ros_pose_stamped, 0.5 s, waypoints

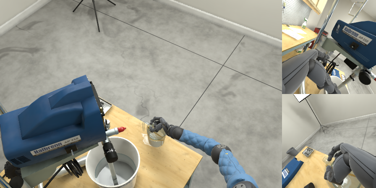R 666 -538 154, 73 44 -51, 38 -90 -23, 5, tips 17 31 108, 25 61 109, 6 44 75, -13 40 67. L 511 58 578, 39 -84 -39, -90 -44 5, 96, tips 17 13 122, 29 -106 123, 6 -107 125, -18 -107 121. Camera 151 213 1649, 37 -49 -79, -82 -57 -3
right_pose: {position: {x: 0.6664, y: -0.5384, z: 0.1543}, orientation: {x: -0.862, y: -0.118, z: -0.453, w: 0.195}}
right_gripper: {position: 0.0046}
right_thumb: {thumb_x: 0.0173, thumb_y: 0.0315, thumb_z: 0.1080}
right_index: {index_x: 0.0253, index_y: 0.0614, index_z: 0.1086}
right_middle: {middle_x: 0.0056, middle_y: 0.0437, middle_z: 0.0747}
right_ring: {ring_x: -0.0131, ring_y: 0.0402, ring_z: 0.0666}
left_pose: {position: {x: 0.5111, y: 0.0583, z: 0.5784}, orientation: {x: 0.713, y: -0.431, z: 0.459, w: 0.309}}
left_gripper: {position: 0.0960}
left_thumb: {thumb_x: 0.0169, thumb_y: 0.0126, thumb_z: 0.1220}
left_index: {index_x: 0.0291, index_y: -0.1060, index_z: 0.1235}
left_middle: {middle_x: 0.0056, middle_y: -0.1069, middle_z: 0.1246}
left_ring: {ring_x: -0.0180, ring_y: -0.1070, ring_z: 0.1210}

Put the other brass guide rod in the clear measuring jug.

right_pose: {position: {x: 0.6582, y: -0.5198, z: 0.2833}, orientation: {x: -0.862, y: -0.059, z: -0.425, w: 0.269}}
right_gripper: {position: 0.0047}
right_thumb: {thumb_x: 0.0173, thumb_y: 0.0312, thumb_z: 0.1079}
right_index: {index_x: 0.0253, index_y: 0.0615, index_z: 0.1086}
right_middle: {middle_x: 0.0056, middle_y: 0.0437, middle_z: 0.0749}
right_ring: {ring_x: -0.0134, ring_y: 0.0406, ring_z: 0.0660}
left_pose: {position: {x: 0.5110, y: 0.0582, z: 0.5784}, orientation: {x: 0.713, y: -0.430, z: 0.459, w: 0.309}}
